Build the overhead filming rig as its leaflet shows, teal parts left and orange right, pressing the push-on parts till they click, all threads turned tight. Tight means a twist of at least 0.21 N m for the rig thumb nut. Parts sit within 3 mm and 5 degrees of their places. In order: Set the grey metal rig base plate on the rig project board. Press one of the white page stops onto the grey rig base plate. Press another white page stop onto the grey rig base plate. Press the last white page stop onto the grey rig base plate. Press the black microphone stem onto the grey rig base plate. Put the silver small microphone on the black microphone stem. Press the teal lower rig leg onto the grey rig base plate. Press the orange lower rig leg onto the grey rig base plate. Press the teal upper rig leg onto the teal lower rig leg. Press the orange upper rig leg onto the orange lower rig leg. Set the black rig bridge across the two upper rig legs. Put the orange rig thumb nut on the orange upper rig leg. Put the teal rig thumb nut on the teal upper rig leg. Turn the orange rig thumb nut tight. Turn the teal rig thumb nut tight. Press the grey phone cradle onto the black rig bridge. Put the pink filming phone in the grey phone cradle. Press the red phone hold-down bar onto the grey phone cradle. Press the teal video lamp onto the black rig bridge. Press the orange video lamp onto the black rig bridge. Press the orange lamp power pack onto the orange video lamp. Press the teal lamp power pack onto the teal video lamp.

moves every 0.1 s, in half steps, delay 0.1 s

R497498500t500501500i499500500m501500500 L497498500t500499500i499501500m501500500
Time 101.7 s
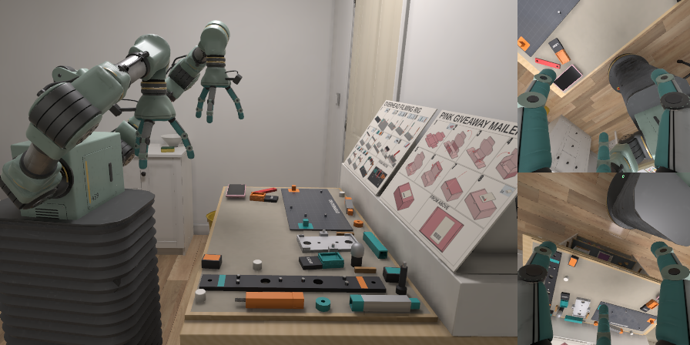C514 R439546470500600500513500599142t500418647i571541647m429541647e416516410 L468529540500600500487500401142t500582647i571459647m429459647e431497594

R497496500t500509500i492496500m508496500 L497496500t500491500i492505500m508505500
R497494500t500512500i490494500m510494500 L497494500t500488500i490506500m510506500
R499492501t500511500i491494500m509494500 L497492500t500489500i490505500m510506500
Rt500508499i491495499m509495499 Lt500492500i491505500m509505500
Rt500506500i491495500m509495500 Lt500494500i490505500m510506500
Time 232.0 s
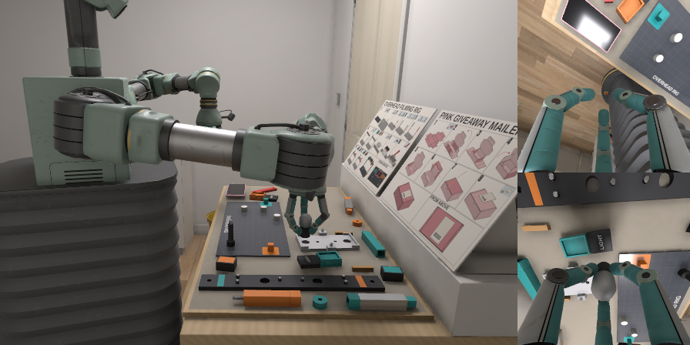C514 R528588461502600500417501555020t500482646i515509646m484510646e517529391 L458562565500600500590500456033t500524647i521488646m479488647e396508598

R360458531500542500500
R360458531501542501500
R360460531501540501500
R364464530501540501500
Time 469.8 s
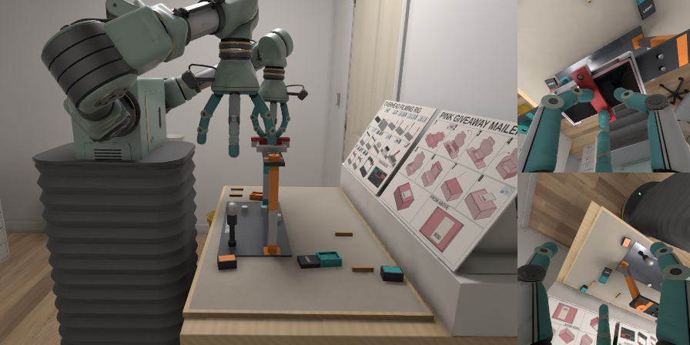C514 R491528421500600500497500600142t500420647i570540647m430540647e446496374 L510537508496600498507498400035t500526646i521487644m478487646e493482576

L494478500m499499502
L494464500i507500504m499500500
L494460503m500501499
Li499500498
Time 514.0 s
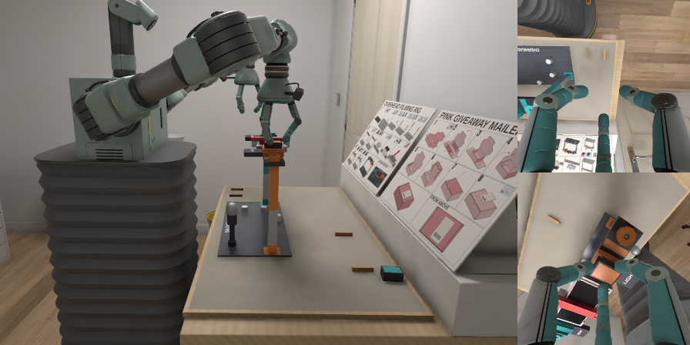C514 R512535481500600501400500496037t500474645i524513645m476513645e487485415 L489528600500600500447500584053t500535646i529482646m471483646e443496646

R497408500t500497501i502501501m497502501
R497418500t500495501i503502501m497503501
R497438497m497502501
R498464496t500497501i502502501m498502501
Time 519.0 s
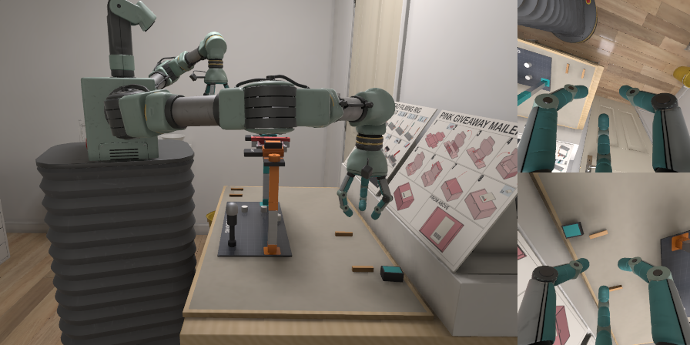C514 R566576452499600500434499575049t500467647i528516647m472517646e506511414 L458528620500600500424500565053t500535646i529482646m471483646e400496651

R565582418500546497500
R552576431499538499500
R535560453499526499500
R520542472
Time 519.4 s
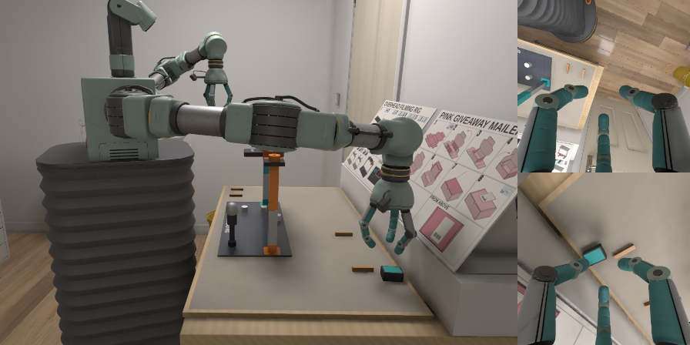C514 R576590439499600500454499589049t500467647i528516647m472517646e509520418 L458528620500600500424500565053t500535646i529482646m471483646e400496651

R507522490499506499500
hold
R497502500
hold
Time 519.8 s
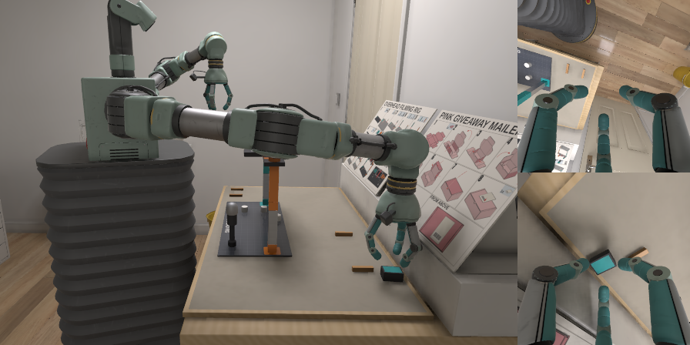C514 R578594437500600500458500591049t500467647i528516647m472517646e510524421 L458528620500600500424500565053t500535646i529482646m471483646e400496651

hold
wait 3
R496496502
R494494503
hold
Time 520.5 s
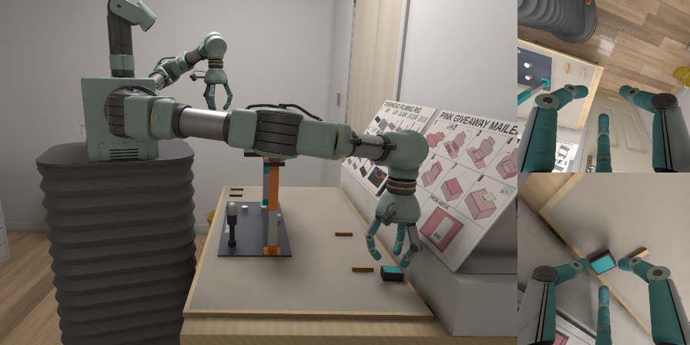C514 R578594437500600500458500591049t500467647i528516647m472517646e510524422 L458528620500600500424500565053t500535646i529482646m471483646e400496651

R496496502
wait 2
R497502500
R497508500
R499518501501502499500
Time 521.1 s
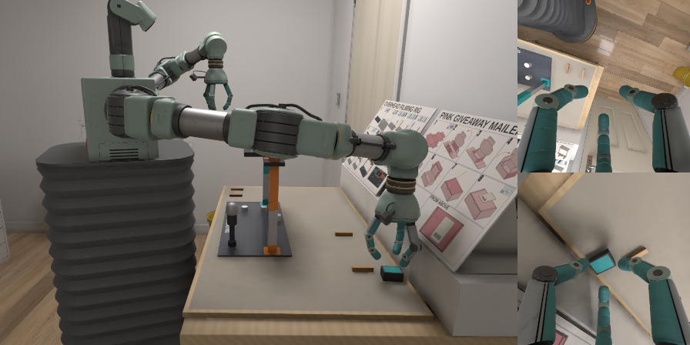C514 R578594437500600500458500591049t500467647i528516647m472517646e510524422 L458528620500600500424500565053t500535646i529482646m471483646e400496651

R499528501
R497534500
R497534500
R497528500
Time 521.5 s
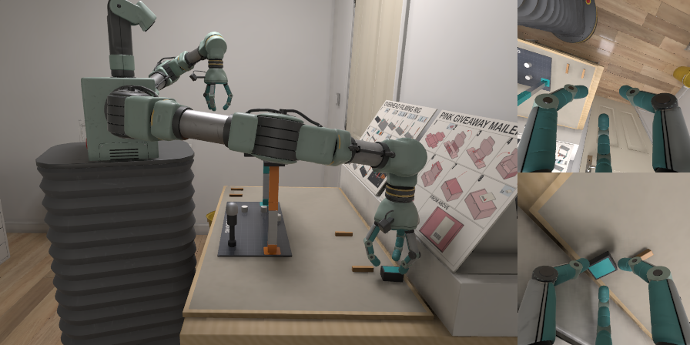C514 R579599437500600500459500591049t500467647i528516647m472517646e510526422 L458528620500600500424500565053t500535646i529482646m471483646e400496651

R497520500
R496512499
hold
hold
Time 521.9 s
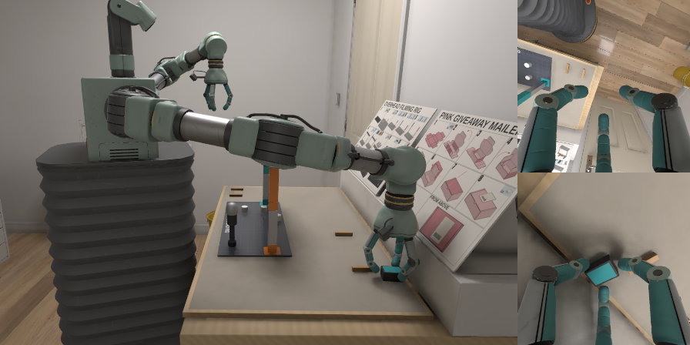C514 R579603438500600500459500591049t500467647i528516647m472517646e510529423 L458528620500600500424500565053t500535646i529482646m471483646e400496651

hold
Rt500504500i496498500m503498500
Rt500505500i495497500m504498500
Rt500505500i495497500m504498500
Rt500505500i495497500m504498500
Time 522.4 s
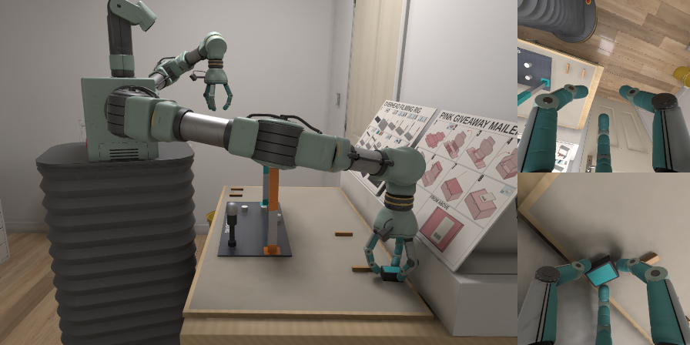C514 R579603437500600500459500591042t500471647i525514647m474515646e510529423 L458528620500600500424500565053t500535646i529482646m471483646e400496651

Rt500505500i495497500m504498500
R497496500t500505500i495497499m504498500
Rt500501500i498499499m500499500
Rt500505498i492496497m506496498
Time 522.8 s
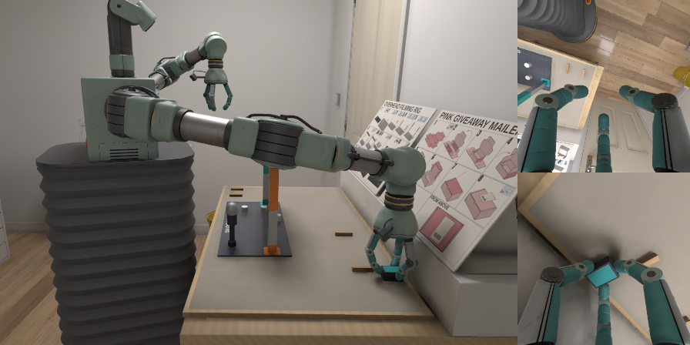C514 R579603437500600500459500591036t500475647i522513647m477514647e510529423 L458528620500600500424500565053t500535646i529482646m471483646e400496651

Rt500510495i486492493m512492494
Rt500514494i483490491m517490492
Ri484490492
hold
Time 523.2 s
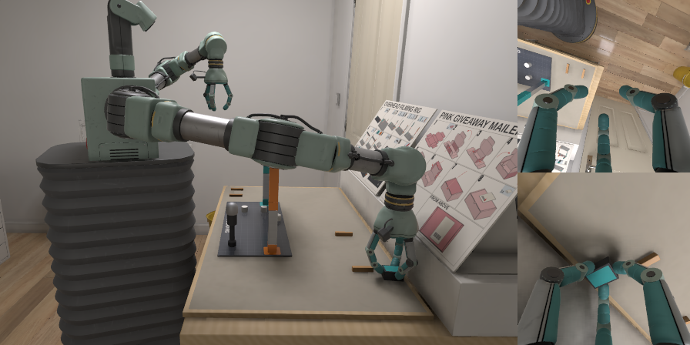C514 R579603437500600500459500591032t500476646i520512646m478513646e510529423 L458528620500600500424500565053t500535646i529482646m471483646e400496651

Ri485491493
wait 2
R496488499
R496476502
R492452506
R486428515
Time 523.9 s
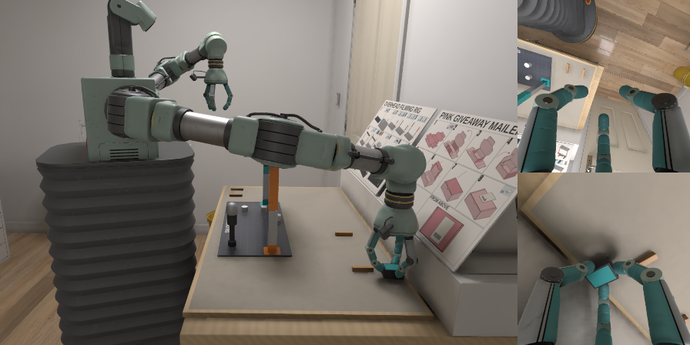C514 R579601438500600500459500591032t500476646i520512646m478513646e510529423 L458528620500600500424500565053t500535646i529482646m471483646e400496651

R476402529
R466382542501498501500
R460370553
R456364557500496500500i486490493
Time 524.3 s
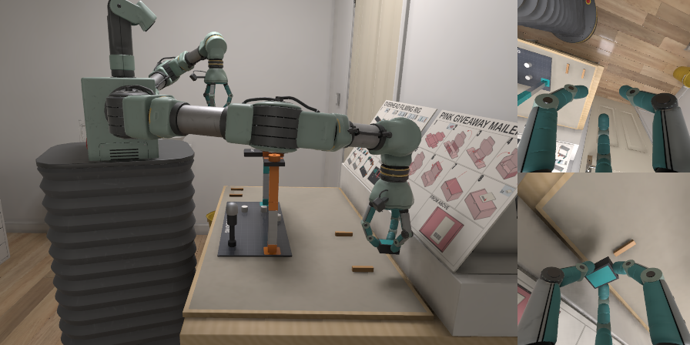C514 R575586442500600500459500591032t500476646i520512646m478513646e509521419 L458528620500600500424500565053t500535646i529482646m471483646e400496651

R456362560
R456360560500496500500
R454360561
R454360561
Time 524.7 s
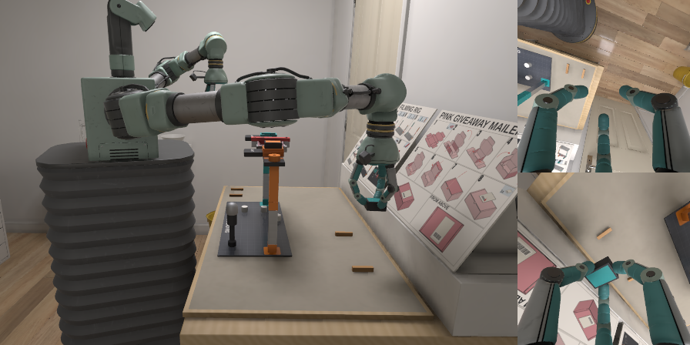C514 R569563452501600500457500590032t500476646i520511646m478513646e507508416 L458528620500600500424500565053t500535646i529482646m471483646e400496651

R453360560500498500500
R452362561
R449374567500496500500
R444392576
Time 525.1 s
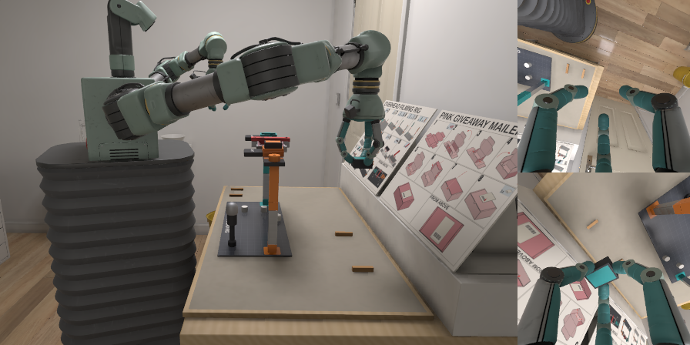C514 R561541463501600500456500590032t500476646i520511646m478513646e505496419 L458528620500600500424500565053t500535646i529482646m471483646e400496651

R433422590501496501500
R424450604
R417474614503496500500
R413488621
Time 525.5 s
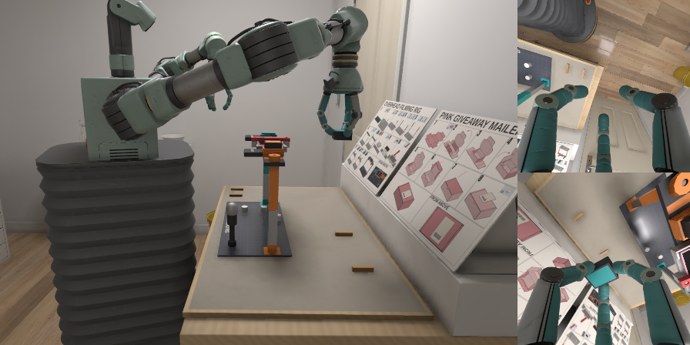C514 R551529478501600501454500589032t500476646i520511646m478513646e505487425 L458528620500600500424500565053t500535646i529482646m471483646e400496651

R410496624
R407498627500498500500
R406498626500496500500
R406496626
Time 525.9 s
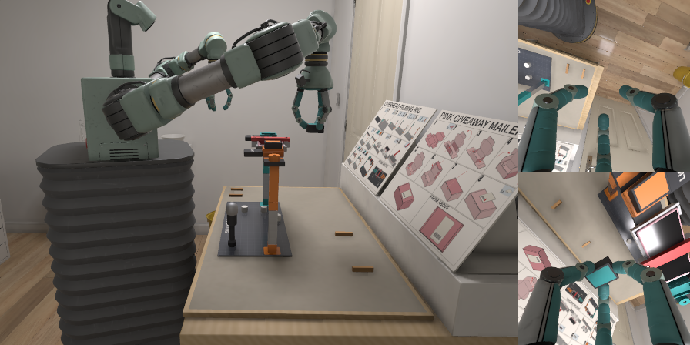C514 R537528499501600501453500588032t500476646i520511646m478513646e508486434 L458528620500600500424500565053t500535646i529482646m471483646e401496651

R407496624
R407498624501498501500
R410498624503496500500
R411500620
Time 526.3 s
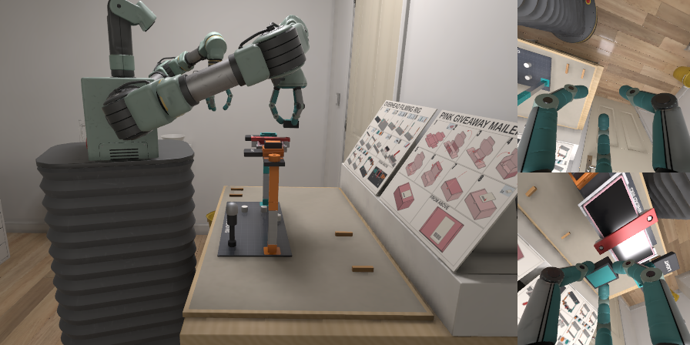C514 R522528520502600501452500587032t500476646i520511646m478513646e511485449 L458528620500600500424500565053t500535646i529482646m471483646e400496651

R422506605
R434514586
R457518556
R473518529i486491494
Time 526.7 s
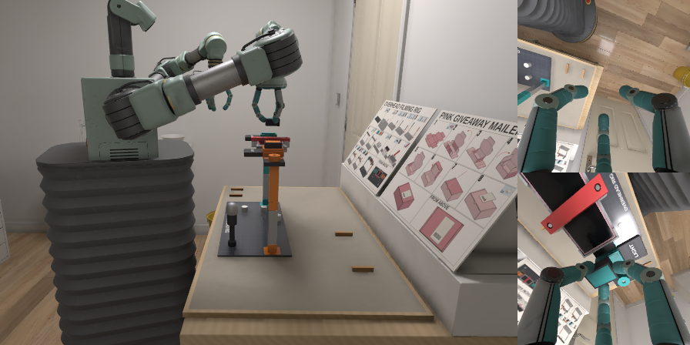C514 R510530538502600501450500587032t500476646i520511646m478513646e511485466 L458528621500600500424500565053t500535646i529482646m471483646e401496651

hold
R494504500
hold
R499498499500498500500
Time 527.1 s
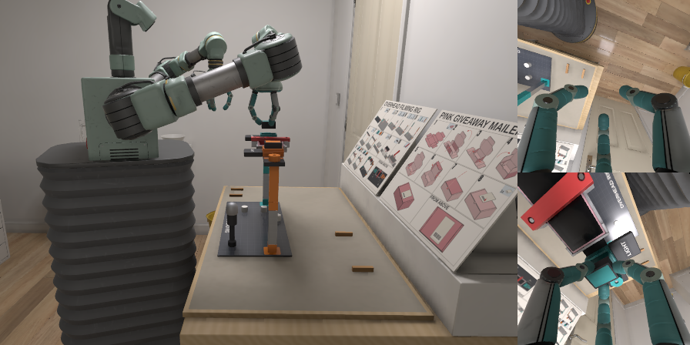C514 R508532540502600502450499587032t500476646i520511646m478513646e511487470 L458528620500600500424500565053t500535646i529482646m471483646e401496651

hold
hold
R498498496
hold
hold
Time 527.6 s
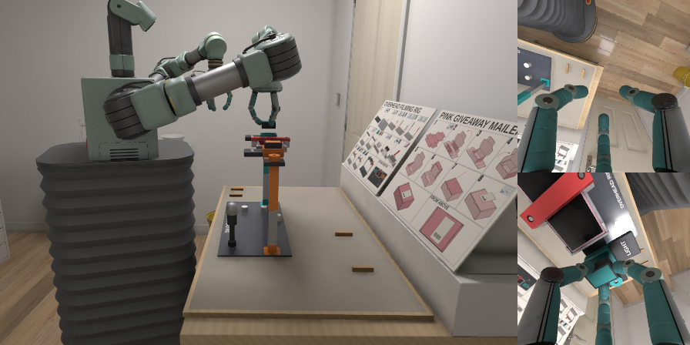C514 R508532540502600501450500586032t500476646i520511646m478513646e511487471 L458528620500600500424500565053t500535646i529482646m471483646e401496651

hold
Rm515490492
R497498494
R498498493
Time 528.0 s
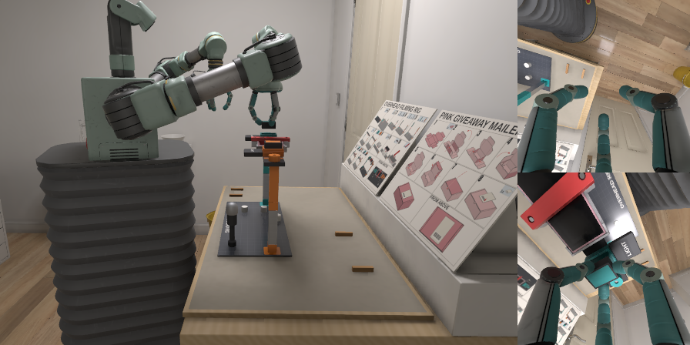C514 R508532540502600501450500586032t500476646i520511646m479513646e511487470 L458528620500600500424500565053t500535646i529482646m471483646e401496651

hold
Rt500509496i491495496m509492495
hold
hold
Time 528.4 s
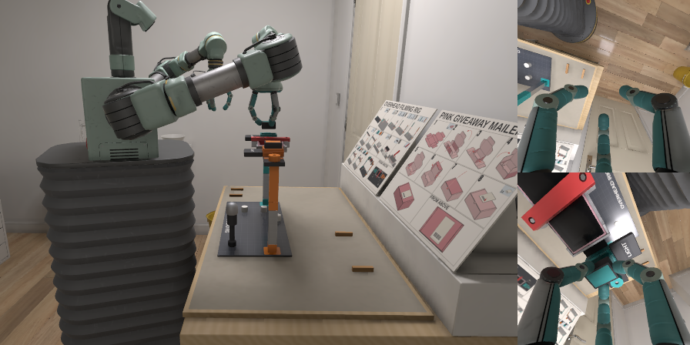C514 R508532540502600501450500586032t500476646i520511646m478513646e512487470 L458528620500600500424500565053t500535646i529482646m471483646e401496651

R499504499499504501500
R500510500
R501514499497504503500
R500516497
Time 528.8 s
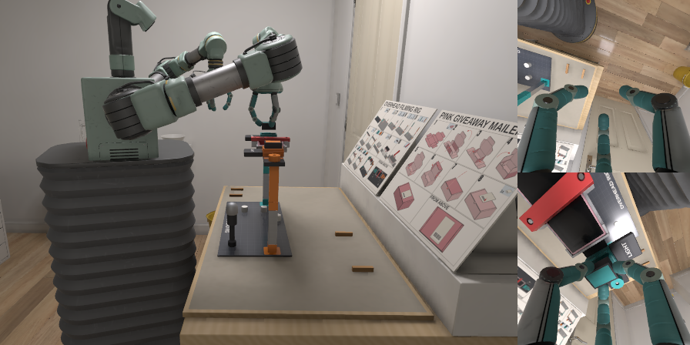C514 R508533540501600501451500587033t500475646i520511646m478512646e512488470 L458528620500600500424500565053t500535646i529482646m471483646e401496651

R498516496
R497514497
R497512497
R497508497
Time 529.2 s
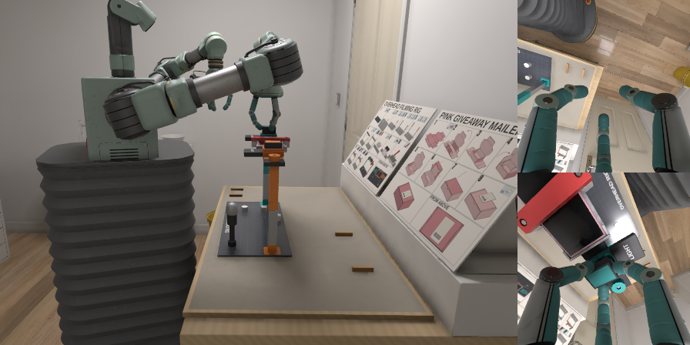C514 R508536540500600500452500587033t500475646i520511646m478512646e512490471 L458528620500600500424500565053t500535646i529482646m471483646e401496651

R498506496i490493496m512492495
Rt499511496i489492495m513492494
Rt499512495i487491494m515491493
Rt499513495i487490494m516490493
hold
Rm515490493
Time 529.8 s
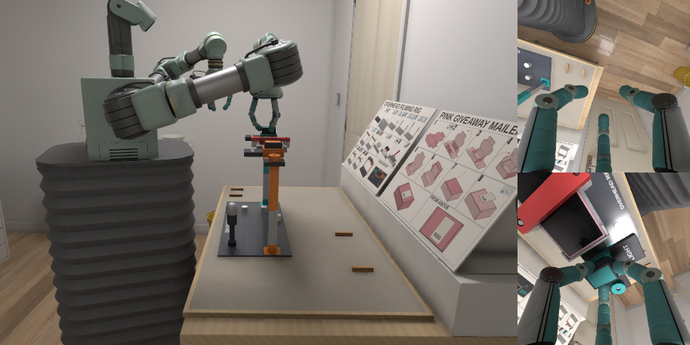C514 R508537540500600500452500587032t500476646i520511646m478513645e513491471 L458528620500600500424500565053t500535646i529482646m471483646e401496651

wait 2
R498508496t499521490i476485485m525484485
R498516496t499532481i464478471m537478471
R498522496t499534479i462477468m539476468
R500526497i463477469
R500530497i463478470
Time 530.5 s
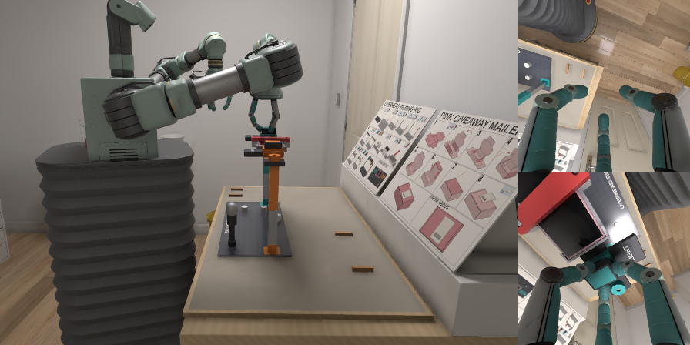C514 R508537540501600501452500587029t500477645i519510645m479513644e513491470 L458528620500600500424500565053t500535646i529482646m471483646e401496651

R501534496i462478467m538477470
R501538496
R501540496
R500540497
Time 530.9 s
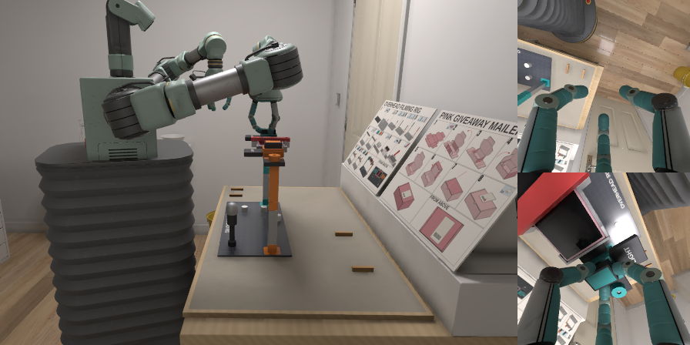C514 R508539540501600501452500588029t500478644i518511644m479513644e513492470 L458528620501600500424500565053t500535646i529482646m471483646e401496651

Rt500531481i462478469
R503530497
R503520497497500503500
R503510497
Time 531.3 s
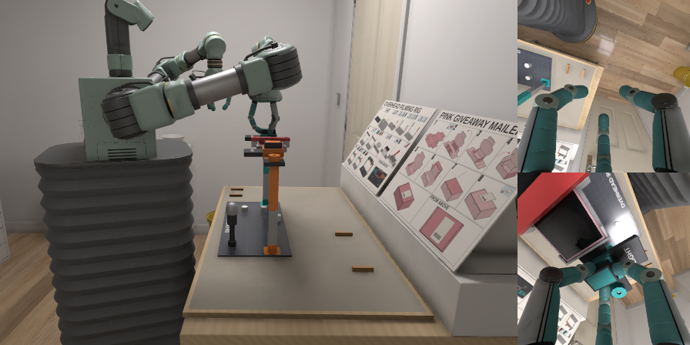C514 R508539540502600501452500588029t500478644i518511644m479513644e513493470 L458528620501600500424500565053t500535646i529482646m471483646e401496651

R500502497
R500502497
hold
hold
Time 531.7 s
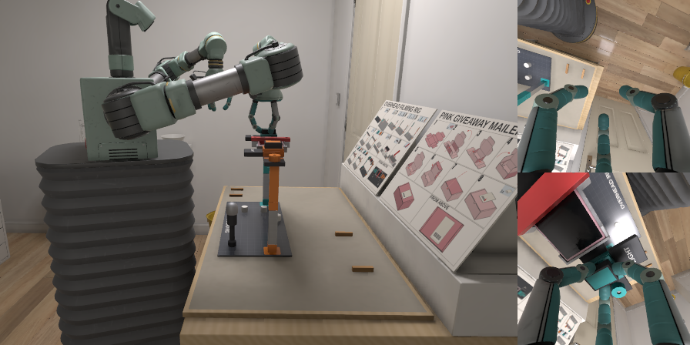C514 R508539540501600500452500588029t500478644i518511644m480513644e513492471 L458528620500600500424500565053t500535646i529482646m471483646e401496651

hold
R500502497t500517492i478487487m522487488
R500500497t500501500i499500500m501500500
Rt500499500i501501500m499501500
R498498496t500498500i501501500m498501500
Rt500497500i502501500m498501500
R497496497t500491501i509505501m493503501
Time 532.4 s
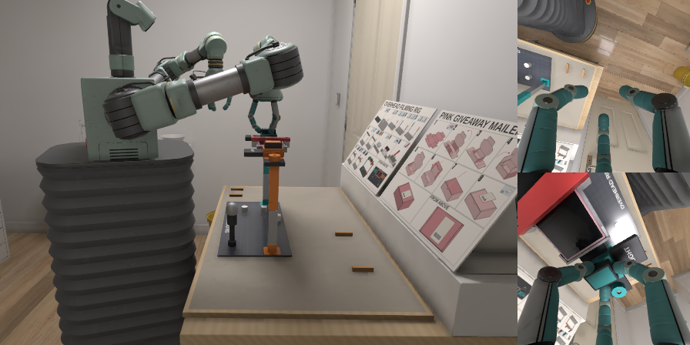C514 R508539540500600500452500588035t500475645i521512645m477515645e513492471 L458528620500600500424500565053t500535646i529482646m471483646e401496651

R497488497t500482501i518510501m484507501
R497478494t500485501i515509501m487506501
R498462482t500491501i509505501m492504501
R499454463
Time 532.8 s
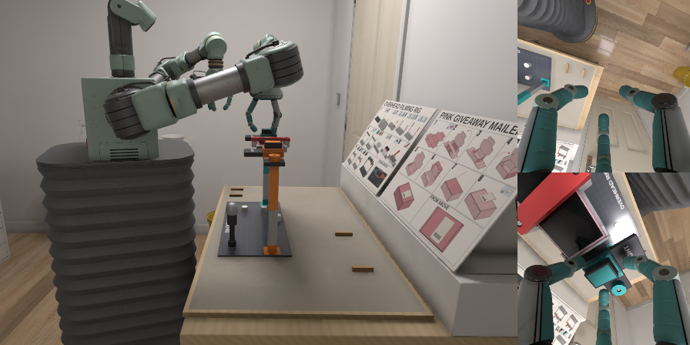C514 R508537540500600500452500588066t500459646i536521646m464521646e513491471 L458528620500600500424500565053t500535646i529482646m471483646e401496651

R501456431i501500500
R504466398t500499500
R505476371
R505484355
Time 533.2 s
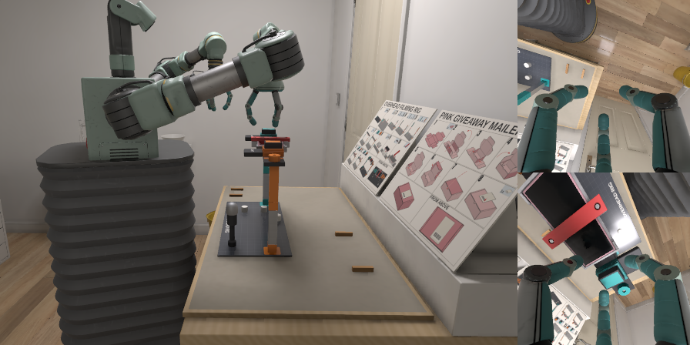C514 R508531529501600500452500588069t500457647i537521647m463522646e512487462 L458528620500600500424500565053t500535646i529482646m471483646e401496651

R505488350
R505490350
R505490350
R505490350
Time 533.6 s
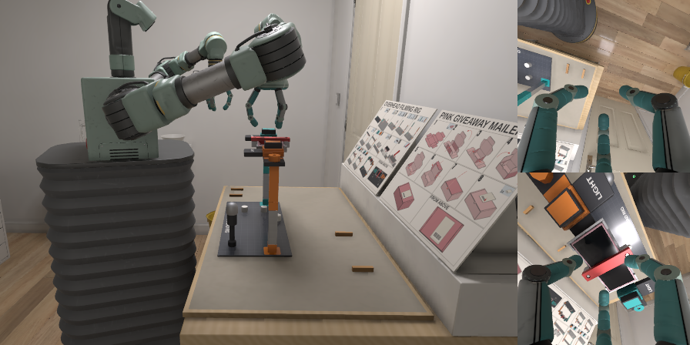C514 R510529505501600501452500588070t500457647i537521647m463522646e509487439 L458528620500600500424500565053t500535646i529482646m471483646e401496651

R504490348
R504490348
R504490348
R505490350
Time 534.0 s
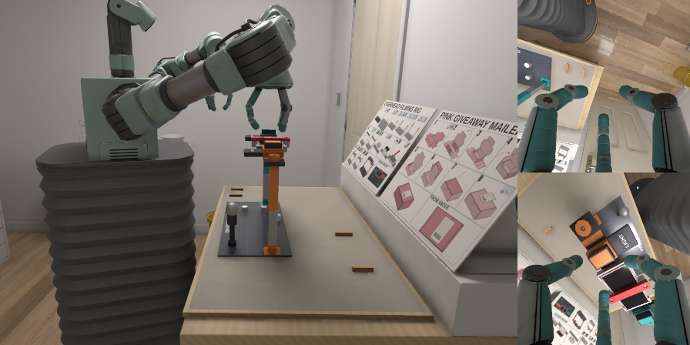C514 R511527480501600501452500588070t500457647i537521647m463522646e501488416 L458528620500600500424500565053t500535646i529482646m471483646e400496651

R505492355499500501500
R505492368
R503494394
R501494425
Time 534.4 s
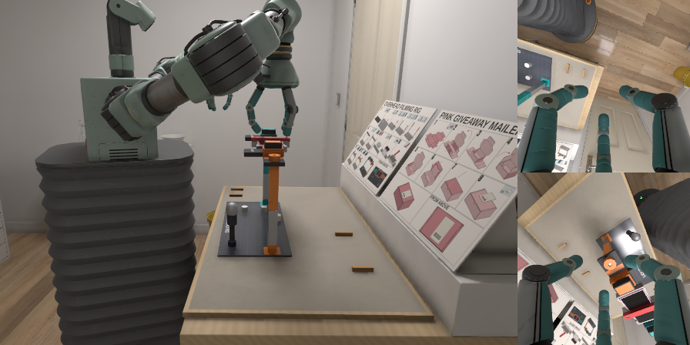C514 R512526457500600501452499588070t500457647i537521647m463522646e488492397 L458528620500600500424500565053t500535646i529482646m471483646e401496651

R500496456
hold
hold
hold
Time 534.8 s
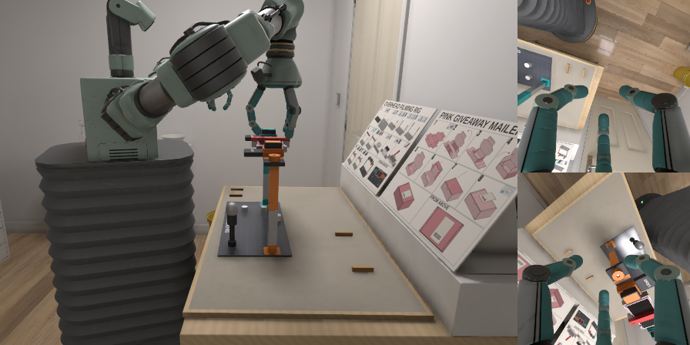C514 R512526449500600500452500587070t500457647i537521647m463522646e482494391 L458528620500600500424500565053t500535646i529482646m471483646e401496651

hold
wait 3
R497498503
hold
hold
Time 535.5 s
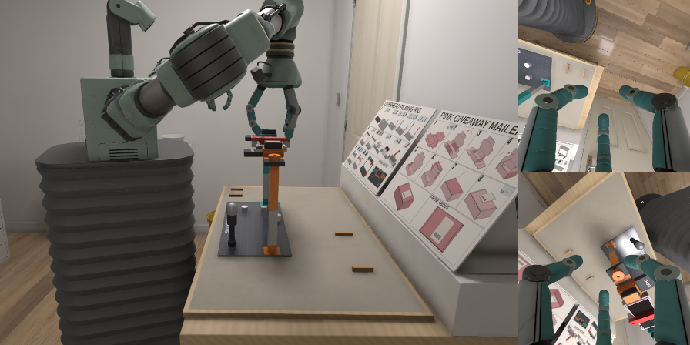C514 R512526449500600500452500588070t500457647i537521647m463522646e482493391 L458528620500600500424500565053t500535646i529482646m471483646e401496651

hold
hold
hold
hold
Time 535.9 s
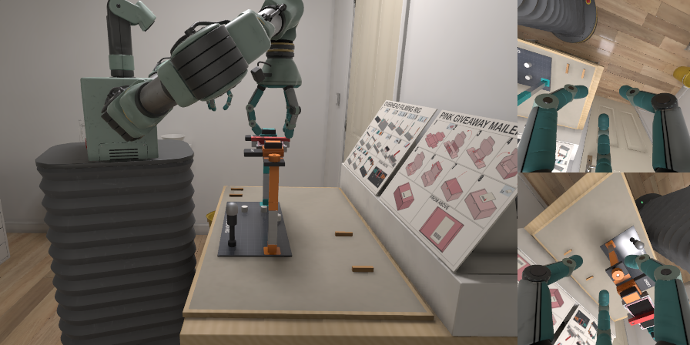C514 R512526450500600500452500587070t500457647i537521647m463522646e482493392 L458528620500600500424500565053t500535646i529482646m471483646e401496651

hold
hold
hold
hold
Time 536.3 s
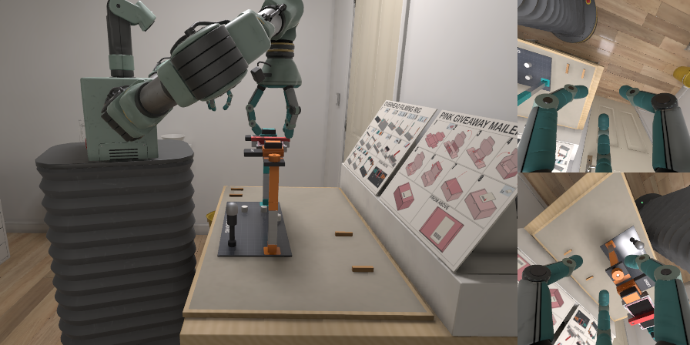C514 R512526450500600500452500587070t500457647i537521647m463522646e482493392 L458528620500600500424500565053t500535646i529482646m471483646e401496651

done
